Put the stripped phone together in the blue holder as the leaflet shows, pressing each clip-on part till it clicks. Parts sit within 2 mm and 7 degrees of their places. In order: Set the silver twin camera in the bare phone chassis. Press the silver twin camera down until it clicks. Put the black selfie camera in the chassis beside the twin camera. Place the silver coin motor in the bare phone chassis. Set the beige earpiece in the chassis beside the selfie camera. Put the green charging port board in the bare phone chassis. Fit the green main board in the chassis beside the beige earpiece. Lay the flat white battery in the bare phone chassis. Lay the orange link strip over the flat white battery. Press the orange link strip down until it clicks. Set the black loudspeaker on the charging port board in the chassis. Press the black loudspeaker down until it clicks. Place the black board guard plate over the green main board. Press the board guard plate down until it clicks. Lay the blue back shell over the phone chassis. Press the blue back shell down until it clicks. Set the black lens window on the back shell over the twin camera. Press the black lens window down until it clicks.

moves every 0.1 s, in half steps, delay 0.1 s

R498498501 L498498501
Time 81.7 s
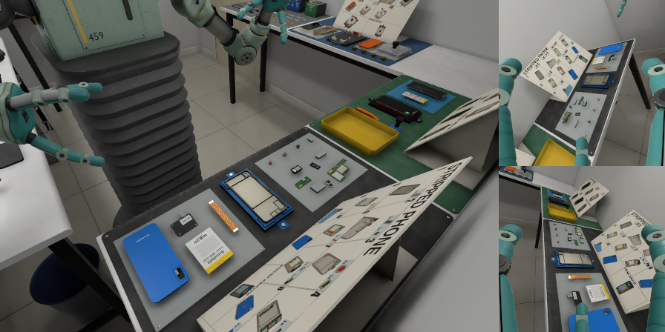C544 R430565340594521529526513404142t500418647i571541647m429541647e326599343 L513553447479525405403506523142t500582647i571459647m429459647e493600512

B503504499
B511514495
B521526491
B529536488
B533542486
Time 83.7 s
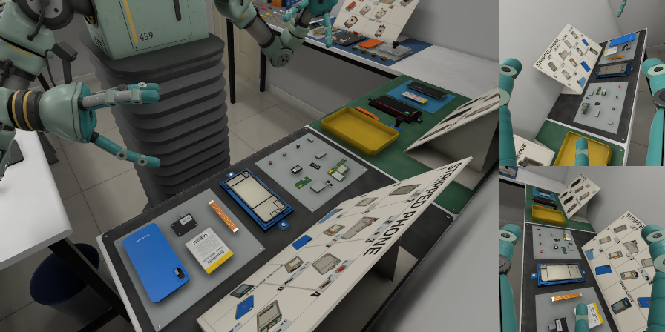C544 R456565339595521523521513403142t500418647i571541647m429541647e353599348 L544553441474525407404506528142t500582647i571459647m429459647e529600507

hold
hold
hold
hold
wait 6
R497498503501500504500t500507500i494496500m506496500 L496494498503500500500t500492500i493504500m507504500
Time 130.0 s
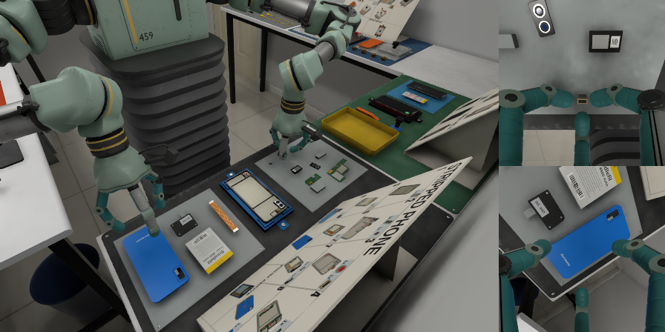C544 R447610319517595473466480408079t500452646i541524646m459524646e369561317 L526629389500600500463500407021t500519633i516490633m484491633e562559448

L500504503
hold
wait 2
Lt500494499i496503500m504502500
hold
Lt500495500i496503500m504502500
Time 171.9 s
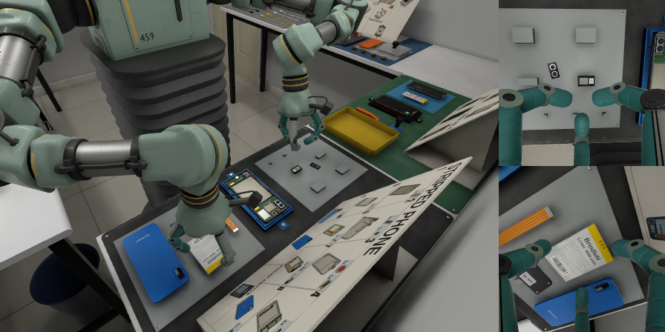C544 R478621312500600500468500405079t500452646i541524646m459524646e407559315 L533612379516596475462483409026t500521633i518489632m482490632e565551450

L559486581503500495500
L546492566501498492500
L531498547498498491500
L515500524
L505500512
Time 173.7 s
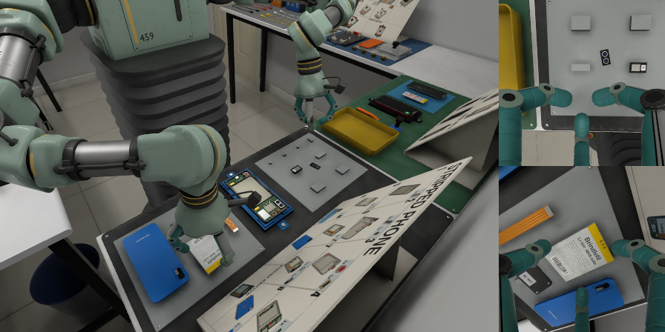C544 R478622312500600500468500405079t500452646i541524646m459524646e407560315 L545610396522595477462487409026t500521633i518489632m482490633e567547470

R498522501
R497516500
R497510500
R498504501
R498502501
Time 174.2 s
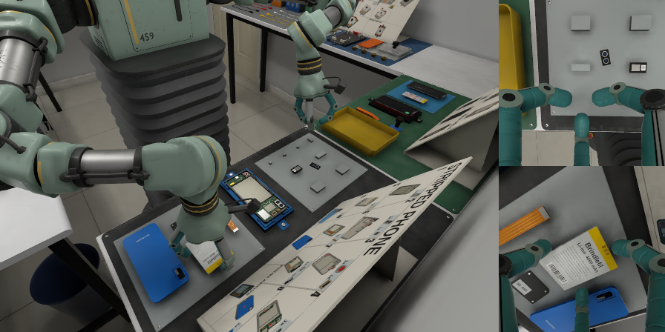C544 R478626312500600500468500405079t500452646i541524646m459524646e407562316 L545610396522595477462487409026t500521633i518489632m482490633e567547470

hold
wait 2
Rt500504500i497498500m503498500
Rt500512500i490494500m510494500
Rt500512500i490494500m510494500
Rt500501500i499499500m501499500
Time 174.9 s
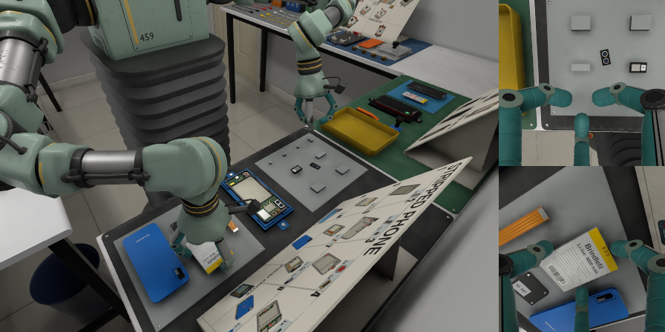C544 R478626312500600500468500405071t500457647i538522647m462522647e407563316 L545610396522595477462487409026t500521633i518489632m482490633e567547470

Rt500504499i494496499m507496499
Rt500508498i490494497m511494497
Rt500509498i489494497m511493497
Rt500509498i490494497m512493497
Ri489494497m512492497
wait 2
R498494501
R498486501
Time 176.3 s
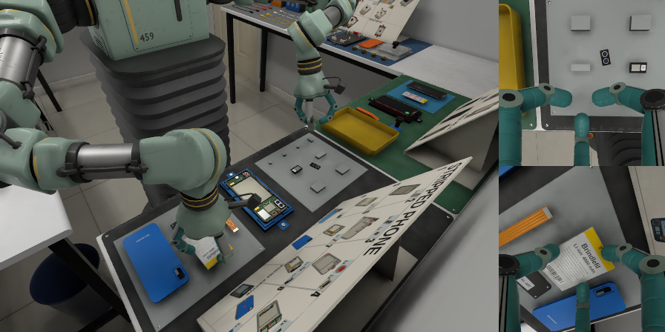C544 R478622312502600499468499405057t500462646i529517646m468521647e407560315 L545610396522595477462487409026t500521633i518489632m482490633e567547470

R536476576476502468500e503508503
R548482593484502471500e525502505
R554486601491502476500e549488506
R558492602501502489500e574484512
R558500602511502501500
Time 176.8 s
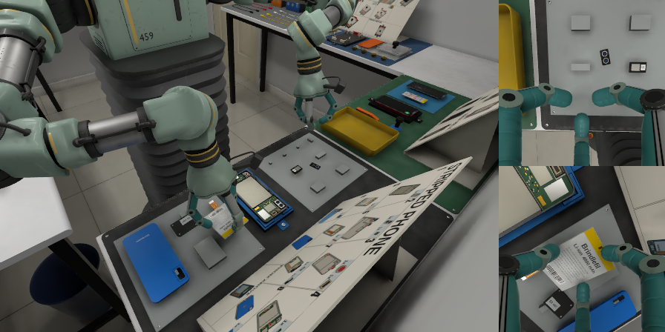C544 R487618327522596483465492407057t500462646i529517646m468520647e407561315 L545609396522595477462487409026t500521633i518489632m482490633e567547470

R557506598519504513500
R555510592522504523500
R544510573521502532500
R530510553521500535500 L496498501
R516504529516500526500
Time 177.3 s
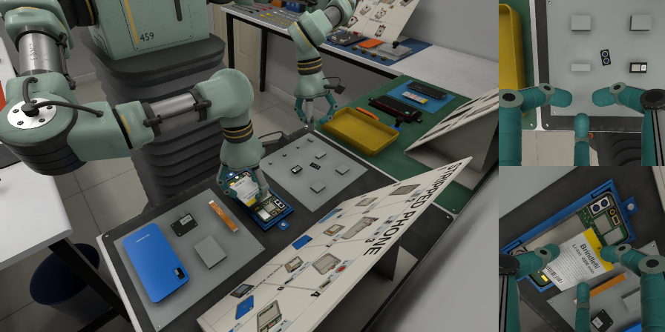C544 R499620348512599494463498407056t500462646i528516645m468521647e428559322 L545610396522595477462487409026t500521633i518489632m482490633e567547470

hold
hold
R496498501
hold
hold
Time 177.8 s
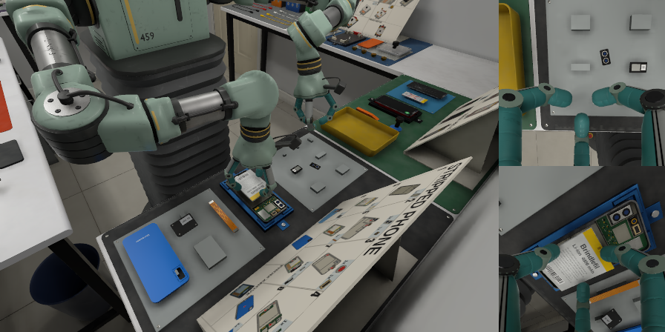C544 R501620351500600500463501407056t500462646i528516645m468521647e435558325 L545610396522595477462487409026t500521633i518489632m482490633e567547470

hold
hold
R497498500
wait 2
R498500494500502503500
R500504490501504504500
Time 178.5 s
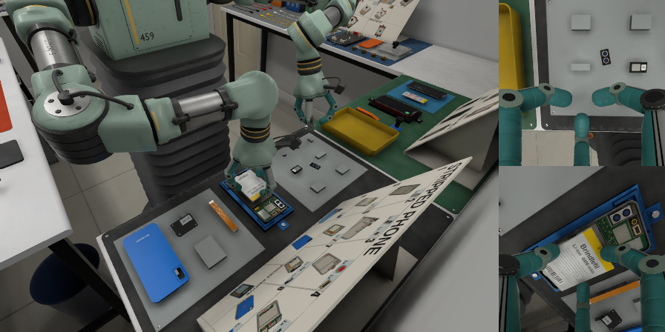C544 R501621351501600500463501407056t500462646i528516645m468521647e435558325 L545610396522595477462487409026t500521633i518489632m482490633e567547470

R501508492
R499512496
R497514500
R497512500
R497508500
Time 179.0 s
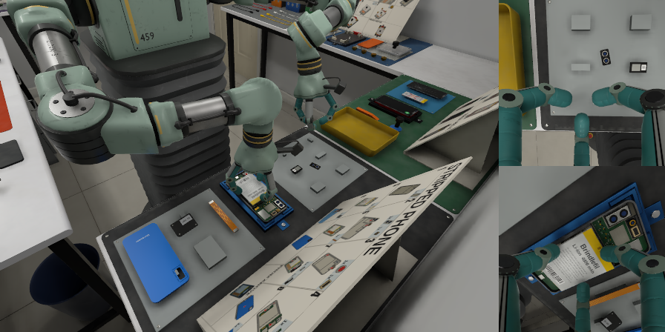C544 R502623350498600501462500408056t500462646i528516645m468521647e436559326 L545610396522595477462486409026t500521633i518489632m482490633e567547470

hold
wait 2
Ri493496498
Rt500505499i498499499m506494498
Rt500497500i506503501m498499500
Rt500491500i512507501m492502500
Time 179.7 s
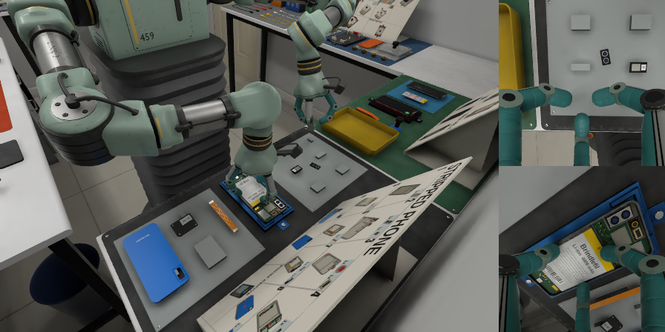C544 R502625350499600501462500408056t500462646i529516645m468521647e436560326 L545610396522595477462486409026t500521633i518489632m482490633e567547470

Rt500490500m491503500
Rt500494500
hold
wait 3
R496494501
R496490501
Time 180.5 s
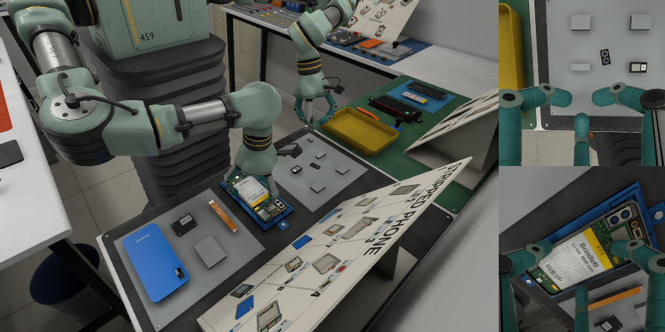C544 R502624350499600501462500408077t500453646i540523646m459523646e436560326 L545610396522595477462486409026t500521633i518489632m482490633e567547470

R497482500
R496476501499500498500 L496496498
R485474494491502486500 L485494491501500502500
R469476487483506476500 L471492480503500503500
R440476471479510468500e411512461 L444494460502502506500
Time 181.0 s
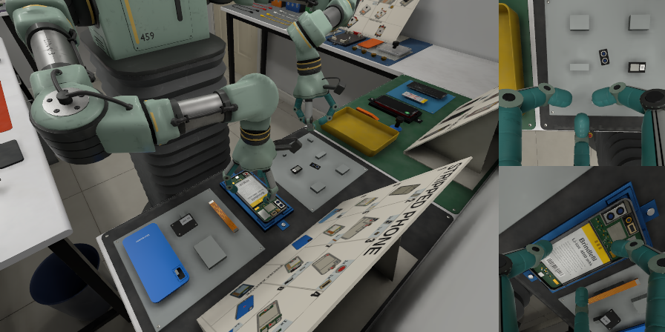C544 R501621349502600498461499408077t500453646i540523646m459523646e435558325 L544610396521595477462487409026t500521633i518489632m482490633e567547469

R418472456479514468500 L421500441499502506500
R400470445483518473500 L402506428495502507500
R394470440487520477500 L393510423492502509500
R392474438489522483500 L391512421489502509500
R392476438491522489500 L391514421488502510500
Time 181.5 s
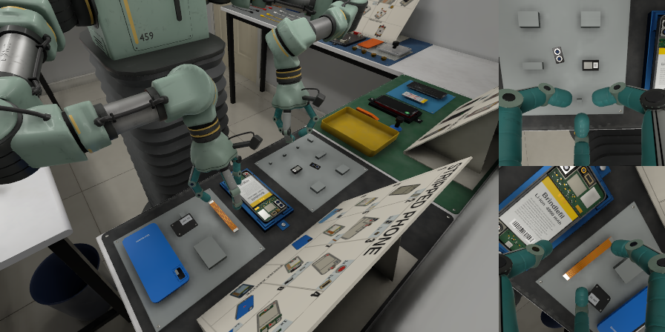C544 R483615338522596483450496413077t500453646i540523646m459523646e411558316 L526611382516596475461483409026t500521633i518489632m482490633e565550451

R394476440493520495500 L393516423490502510500
R394478440497520500500 L393518423493502511500
R395480438498522504500e393482499 L391522421498502510500e440520389
R394484437499522508500e399482506 L391524421502502509500e432512385
R394488437499522508500 L392526418509500508500e419516385
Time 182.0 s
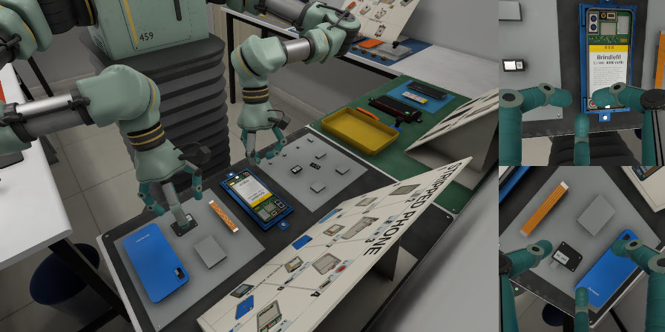C544 R460611324521595476437495423077t500453646i540523646m459523646e385554312 L503615364508595470462476411026t500521633i518489632m482490633e555558427

R395490438499522508500 L393528420515500509500e410518390
R399490440499522506500 L395528423522500508500e398522395
R406492445498520504500 L404528426528500508500e395514403
R425498456497516500500 L423526441535500508500
R446502469495510497500 L446522459536500506500
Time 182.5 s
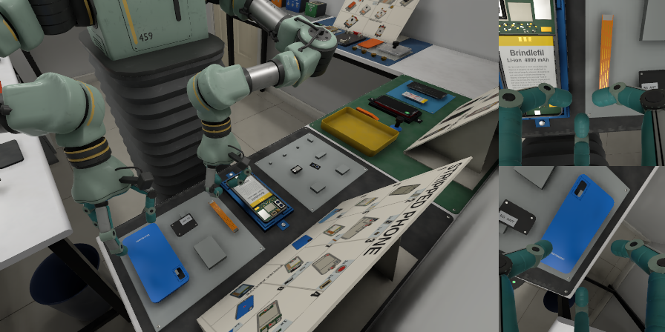C544 R439609311513595473426491434077t500453646i540523646m459523646e363550316 L481622347503599485463487408026t500521633i518489632m482490633e535561403

R472502484 L471512477528500506500
R489500496496502498500 L488504492
hold
hold
R501496504
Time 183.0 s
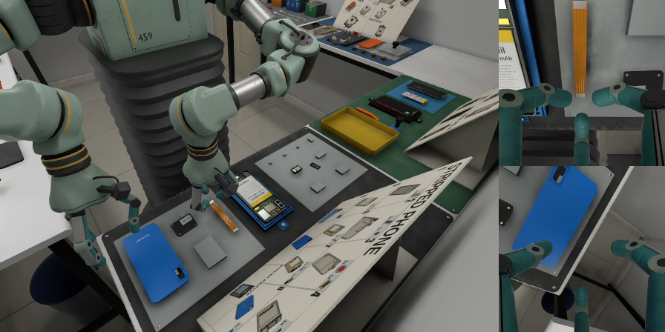C544 R433610307514595470423491436077t500453646i540523646m459523646e356549319 L475625343500600501463501407026t500521633i518489632m482490633e524560394

hold
hold
hold
R501496504 L501498504
L504498505
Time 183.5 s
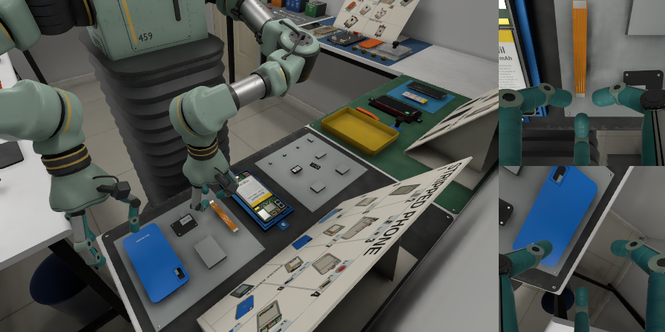C544 R433610308514595470423491436077t500453646i540523646m459523646e356549319 L475625343500600500463500407026t500521633i518489632m482490633e524560394

hold
R501496504
hold
hold
L498508504
L498518504
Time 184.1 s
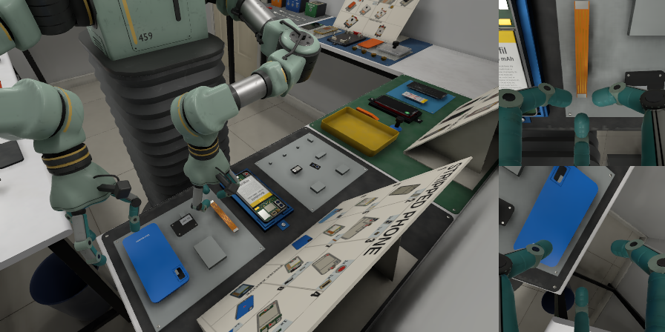C544 R433610308514594470423491436077t500453646i540523646m459523646e356549319 L476625343500600500463500407026t500521633i518489632m482490633e524560394

L499524506
L500522503
L501516502
L501510502
hold
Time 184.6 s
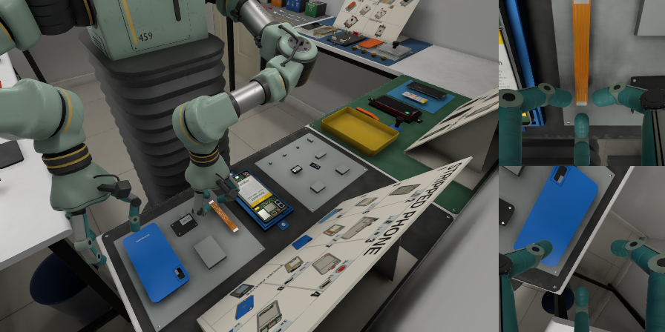C544 R433610308514594470423491436077t500453646i540523646m459523646e356549319 L476630343500600500463500407026t500521633i518489632m482490633e523563395

hold
hold
Lt500495500i497502500m503502500
Li496503500m504503500
Lt500495500i496503500m504503500
Lt500496500i496503500m504502500
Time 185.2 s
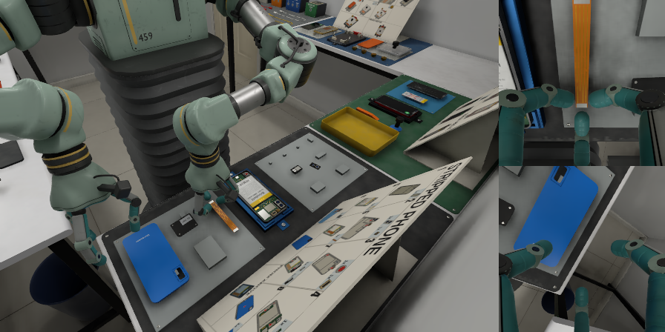C544 R433610308514594470423491436077t500453646i540523646m459523646e356549319 L476630343500600500463500407018t500517633i515491633m485491633e523563395

Lt500496500i496502500m505502500
Lt500496500i495502500m505502500
Lt500500499i499500499m501501499
Lt500498498i497502498m502502498
Lt500498499
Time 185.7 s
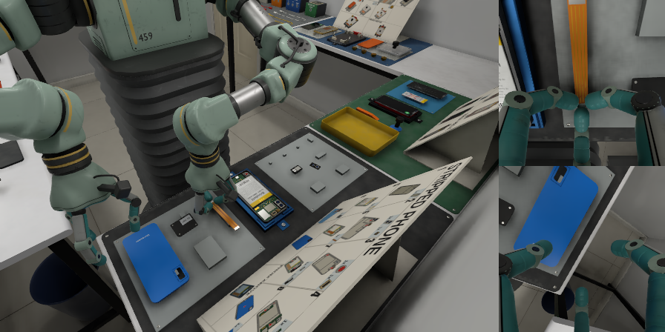C544 R433610308514594470423491436077t500453646i540523646m459523646e356549319 L476630343500600500463500407009t500513633i511493633m490494632e523563395

hold
hold
Lm501500500
hold
hold
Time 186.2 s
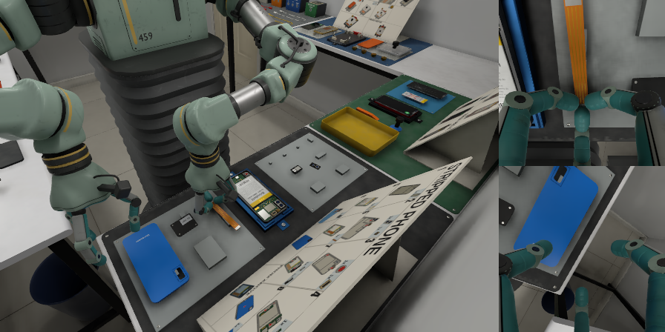C544 R433610308514594470423491436077t500453646i540523646m459523646e356549319 L476630343500600500463500407007t500512633i510493632m491495631e523563395

Rt500498501i502501501m498501501
Rt500489502i509505502m491505502
Rt500479503i520511502m481511502
Rt500474501i525515500m475515500
Rt500480499i521512498m479512498
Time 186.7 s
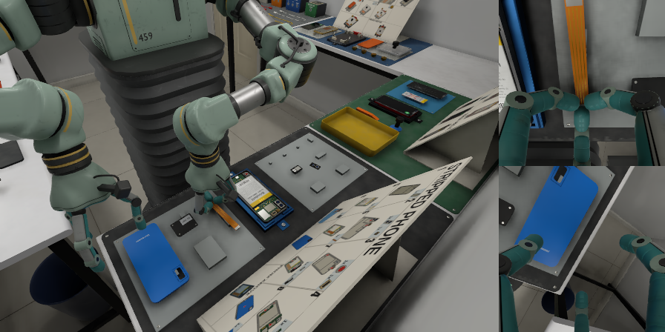C544 R433610308514594470423491436110t500436649i555531649m445531649e356549319 L476630343500600500463500407006t500512632i510494632m492495631e523563395

Rt500487497
Rt500492497
hold
Rt500499500
Rt500506501i497498500m503498500
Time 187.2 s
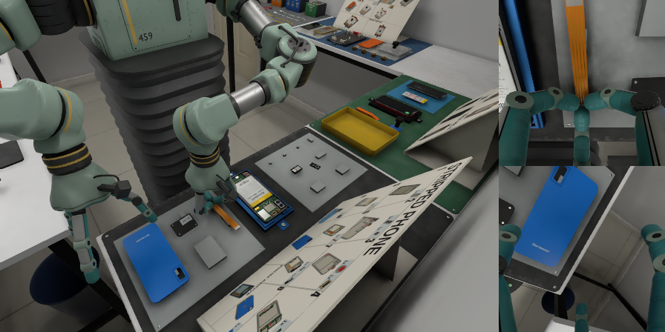C544 R433610308514594470423491436142t500417646i571541647m429541647e356549319 L476630343500600500463500407006t500512632i509494632m492495631e523563395

Rt500514501i490494500m510494500 L500492503
Rt500512500 L500486503
Rt500509499i491495499m509495499 L500478503t500499499i498502499
Rt500505499i491495499m509495499 L502472506497500500500
Rt500505500i491495500m509495500 L511472517494500499500
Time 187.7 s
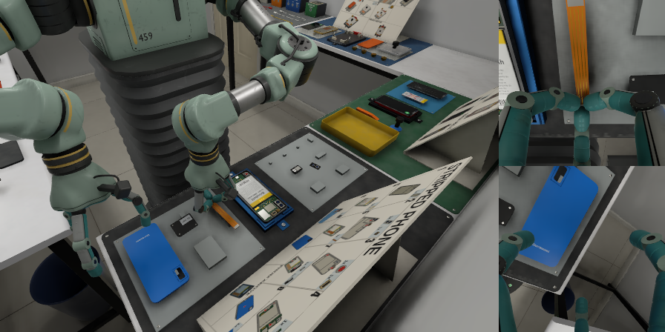C544 R433610308514595470423491436118t500433647i558533647m442533647e356549319 L476628343500600500463500407004t500511631i509495632m492495631e523562395

Rt500505500i490494500m510494500 L525476531491500502500
Rt500507500i489494500m510494500 L546482556
R503496503t500508500i490494500m510494500 L561486571500500503500
Rt500508500i490494498m510494499 L560492570508500504500
Rt500508500i490494494m510494495 L547496554515502506500
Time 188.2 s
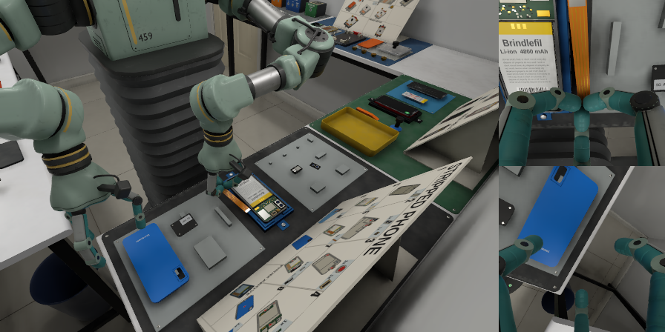C544 R434610308514594470423491436088t500443647i543525647m457525647e356549319 L484624352499600497463497407004t500511631i508495632m492495631e533561402

Rt500508500i490494491m511494491 L525500531514502504500
Rt500508500i492496491m510494488
Rt500512494m504498494
Rt500512491i497498495m503499495
Rt500511489 L501496504
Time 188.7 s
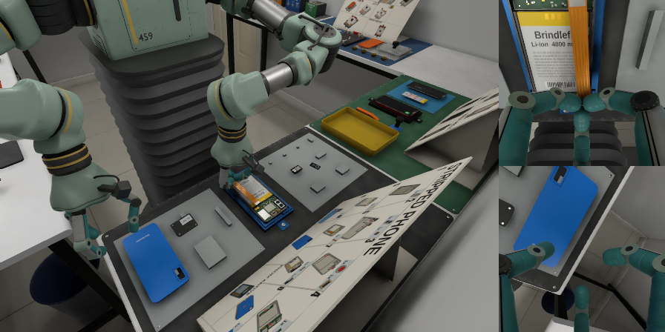C544 R433610308514595470423491436056t500459643i529517636m471517635e356549319 L488624358497600504463502407004t500511631i508495632m492495631e539560406

Rt500507496i498499498m503498498
Rt500502502i494497497m505497497
Rt500498502i500500499m499500500
Rt500501495i501501500m498501500 L501498502
hold
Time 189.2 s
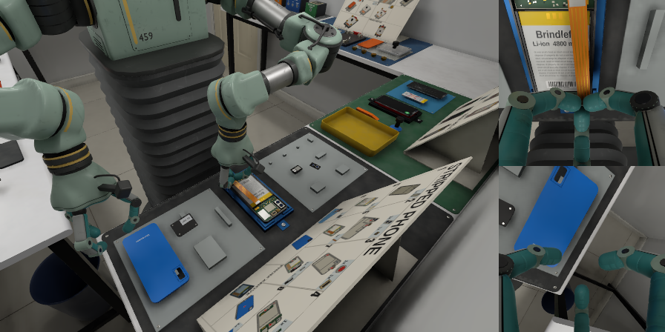C544 R434610308514594470423491436046t500466638i526515632m474515632e356549319 L488624358497600504463502407004t500511631i508495632m492495631e539560406

Rt500501497
L501498504
Rt500500499
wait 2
L504500502500508500500e498506501
L507502502501514502500
L507508502
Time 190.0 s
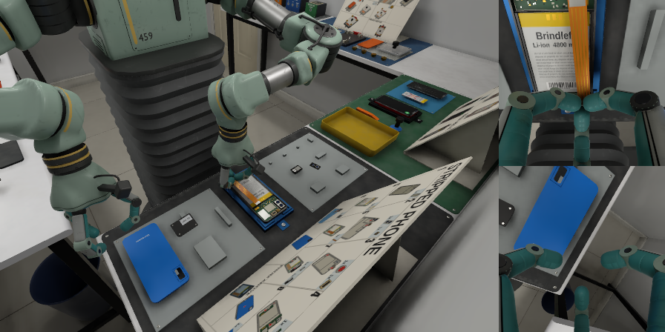C544 R434610308514594470423491436048t500468632i527516632m472516632e356549319 L488624358497600504461502408004t500511631i508495632m492495631e539560406

L504512505
L501514504500502500500
L501512504
L500508503
L500504503
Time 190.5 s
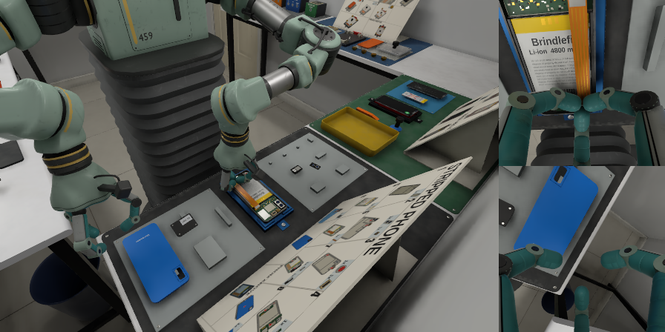C544 R434610308514595470423491436048t500468632i527516632m472516632e356549319 L489627358496600505457503410004t500511631i508495632m492495631e539561407

hold
hold
L500498503
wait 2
Li500500499
Lt500504501i504498500m496498501
Lt500508502i508496501m492496502
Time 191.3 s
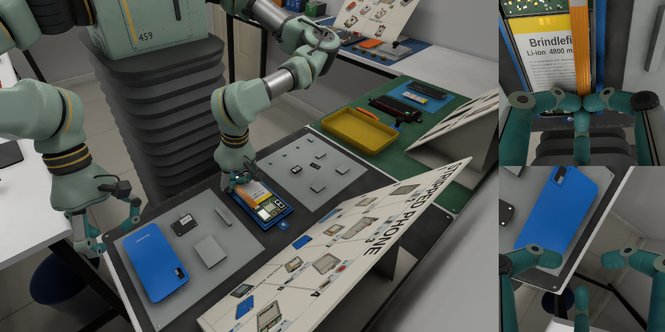C544 R434610308514594470423491436048t500468632i527516632m472516632e356549319 L489628358496600505457503410004t500511631i508495632m492495631e539562407

Lt500509502i508495501m491495502
Lt500507501i507496501
Lt500503500i503498500m497498500
hold
hold
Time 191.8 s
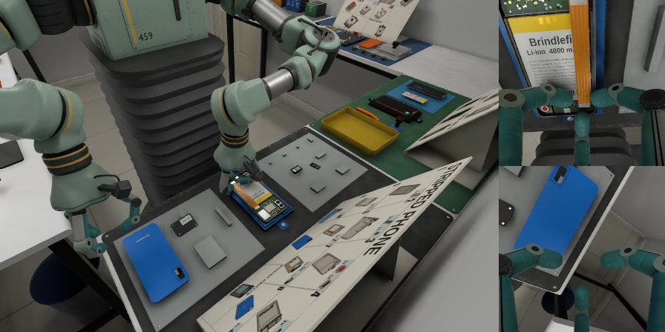C544 R434610308514594470423491436048t500468632i527516632m472516632e356549319 L489628358496600505457503410024t500520633i517490633m483490633e538562407

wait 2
L500492503
L504486499499500498500
L518484478489500493500
L534488454481500487500
L546492434475500482500
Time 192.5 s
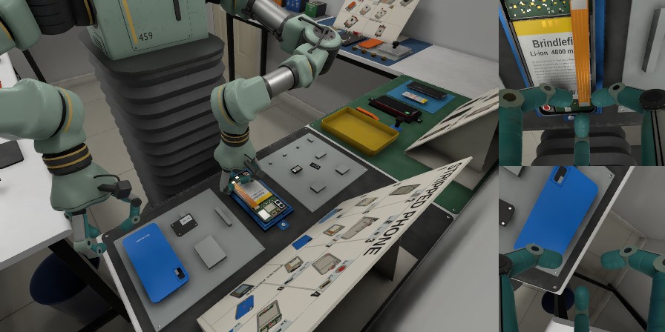C544 R434610308514594470423491436048t500468632i527516632m472516632e356549319 L490626357498600503457502410024t500521633i517490632m483490633e539561407

L550494431472500482500
L535502451479500486500
L518512478488500492500
L505520496
L498522504
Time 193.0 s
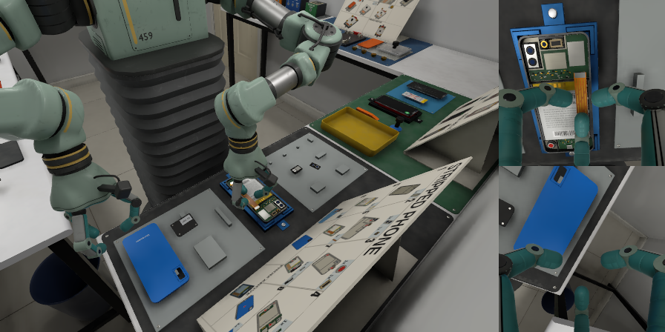C544 R434610308514595470423491436048t500468632i527516632m472516632e356549319 L498627344508599488457492410024t500521633i517490632m482490633e538559405

L499522506
L503522503
Lm496499505
Lm495498506
L503506500m495498507
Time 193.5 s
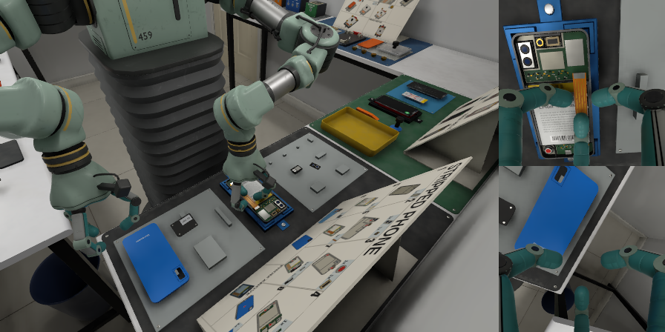C544 R433610308514594470423491436048t500468632i527516632m472516632e356549319 L498629345508599488456492410022t500521633i517490632m485491628e538560405

L504496502m495498508
L504484499m494498508
L504476499m494498507
L501478502
Lm498500502
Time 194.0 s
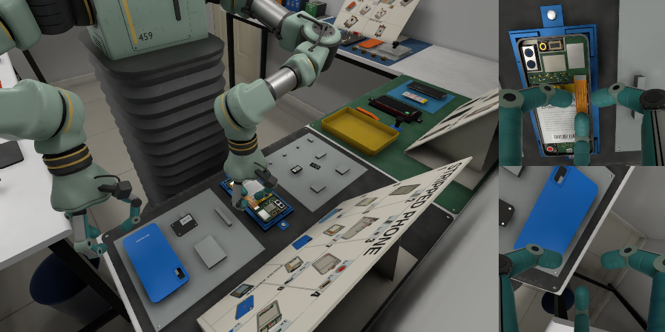C544 R434610308514595470423491436048t500468632i527516632m472516632e356549318 L499627344509599488456493410025t500521633i517490632m481489635e538558405

Lm502501497
Lm503501496
hold
hold
L512492511491504502500t500502500i503499500m498499499
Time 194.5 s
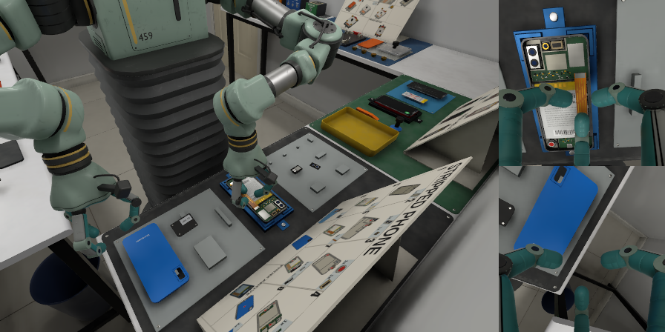C544 R433610308514594470423491436048t500468632i527516632m472516632e356549319 L498625344509599487456492410025t500521633i517490632m482490633e538557405

L522488523486510501500
L543484543482518500500t500502500e557508567
L560486557482524494500
L574488568487528490500
L581492573493530488500
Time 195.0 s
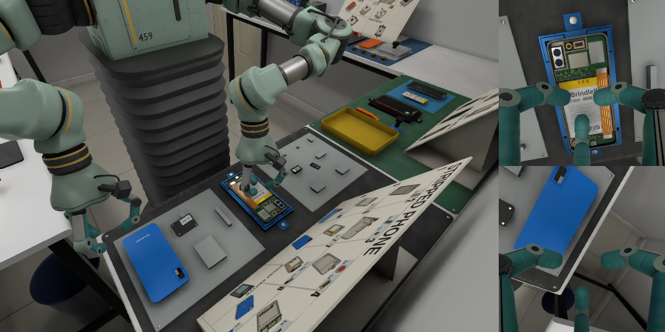C544 R434610308514595470423491436048t500468632i527516632m472516632e356549319 L506623351508597476447484417030t500523633i520489632m480489632e547558415

L584494574504532489500
L582498572514532491500
L580502569523532497500
L576506564531530503500
L563508552536524509500
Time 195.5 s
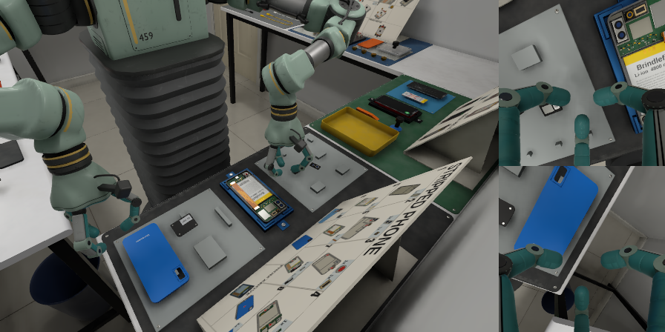C544 R434610308514594470423491436048t500468632i527516632m472516632e356549319 L524623366509598481428493431030t500523633i520489632m480489632e558552432

L545508536537516514500
L524506519527510514500
L509502508515504509500
hold
hold
